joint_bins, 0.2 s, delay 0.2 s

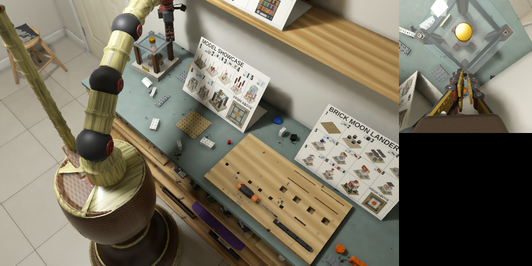R joints -36 51 10 44 0 74 -116, 681 481 188, 1 0 -100, 47 88 1, 8. Torso joints 212. Base. Camera -65 -753 1298, 35 47 -81, 79 -61 -1

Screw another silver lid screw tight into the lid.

127 127 128 129 127 128 221 0 128 128 128 128
